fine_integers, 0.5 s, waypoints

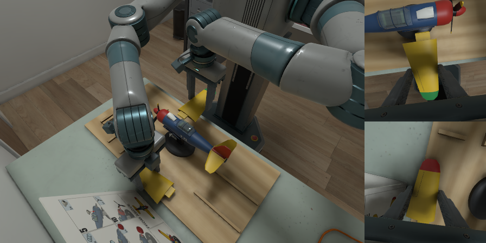R 704 110 829, 0 0 -100, -100 -9 0, 61. L 427 74 919, -7 0 -100, 1 -100 0, 61. Base. Camera 833 349 1427, -47 -40 -79, -67 74 2
70405,11020,82899,-23167,21214,-36,6109,42685,7373,91877,-31391,-196,1072,6115,0,0,0

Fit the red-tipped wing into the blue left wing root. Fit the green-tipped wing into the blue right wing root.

68925,9675,87899,-28076,13841,-377,5121,42689,7426,91827,-31395,-320,1048,5126,2,0,2
